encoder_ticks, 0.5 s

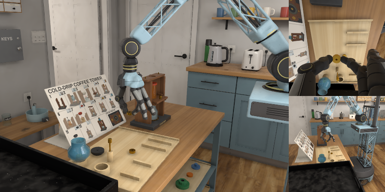R joints -11 38 22 101 -17 44 -136, 655 314 977, -1 1 -100, -100 5 2, 22, tips 0 -25 176, 30 103 174, 0 21 178, -30 94 176. Torso joints 548. Camera 105 1268 1358, 43 -86 -28, -89 -45 1
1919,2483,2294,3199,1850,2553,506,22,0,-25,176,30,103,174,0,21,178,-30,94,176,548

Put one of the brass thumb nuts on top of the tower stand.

2034,2390,2317,3231,1884,2615,420,8,0,-17,173,30,108,170,0,10,174,-30,94,176,548
